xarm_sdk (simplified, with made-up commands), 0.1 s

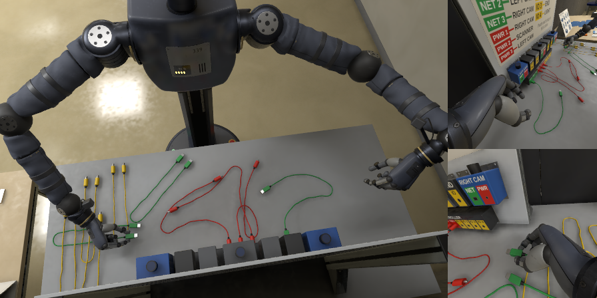R 533 -310 59, 4 73 -68, 100 -6 0, 5, tips 15 31 125, 17 58 126, 7 45 64, -10 41 57, -22 41 52. L 502 490 296, -29 -37 -88, -79 62 0, 15, tips 15 -25 124, 15 -68 125, 7 -43 74, -10 -40 66, -22 -39 60. Base. Camera 709 6 1108, -40 7 -91, 15 99 1
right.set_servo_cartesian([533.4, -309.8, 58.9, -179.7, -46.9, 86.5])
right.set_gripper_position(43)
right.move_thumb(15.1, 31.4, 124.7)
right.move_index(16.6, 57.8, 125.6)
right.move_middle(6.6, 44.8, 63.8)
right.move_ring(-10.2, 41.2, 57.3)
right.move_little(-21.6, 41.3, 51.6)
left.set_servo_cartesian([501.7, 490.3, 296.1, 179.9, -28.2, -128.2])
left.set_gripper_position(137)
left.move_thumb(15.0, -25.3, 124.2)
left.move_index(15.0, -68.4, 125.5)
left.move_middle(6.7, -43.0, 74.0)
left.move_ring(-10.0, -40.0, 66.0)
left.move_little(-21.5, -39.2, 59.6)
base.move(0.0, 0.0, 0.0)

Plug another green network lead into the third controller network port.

right.set_servo_cartesian([532.6, -308.9, 59.3, -179.7, -46.9, 86.5])
right.set_gripper_position(0)
right.move_thumb(16.1, 40.9, 122.0)
right.move_index(17.6, 49.8, 122.6)
right.move_middle(6.6, 44.9, 63.7)
right.move_ring(-10.1, 43.2, 56.4)
right.move_little(-21.2, 41.1, 51.8)
left.set_servo_cartesian([501.4, 490.6, 296.0, 180.0, -28.2, -128.2])
left.set_gripper_position(136)
left.move_thumb(14.9, -24.5, 124.0)
left.move_index(14.8, -68.1, 125.4)
left.move_middle(6.6, -43.1, 74.2)
left.move_ring(-10.0, -40.2, 66.2)
left.move_little(-21.3, -39.0, 59.7)
